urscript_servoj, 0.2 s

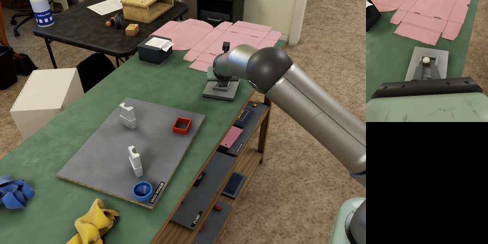R joints 1 55 -43 85 13 14 36, 636 -421 58, 30 -64 -70, -91 -42 -1, 16. Torso joints 490. Camera 217 590 778, 39 -65 -65, -88 -48 -5
servoj([0.0146, 0.9604, -0.7566, 1.4805, 0.2206, 0.2429, 0.6271])
rq_move(218)
set_torso([0.490])

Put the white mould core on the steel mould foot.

servoj([0.0156, 0.9664, -0.7550, 1.4806, 0.2222, 0.2379, 0.6289])
rq_move(255)
